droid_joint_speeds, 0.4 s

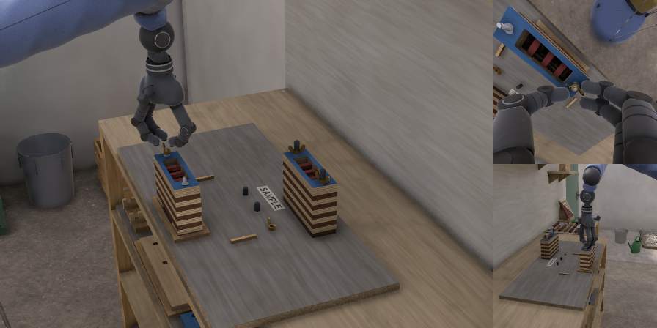R joints 116 25 -116 123 -65 11 57, 613 -49 179, 1 0 -100, -62 78 0, 17, tips 0 -20 159, 15 19 160, -15 19 160. Torso joints 738. Base. Camera 200 -1721 1025, 30 83 -47, 93 -36 -3

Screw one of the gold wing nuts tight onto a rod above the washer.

[0.09, -0.03, -0.12, 0.00, 0.11, 0.03, -1.77, 0.89, 0.000, 0.000, 0.000, 0.000, 0.000, 0.000, 0.000, 0.000, 0.000, -0.001, 0.000, 0.000, 0.000]
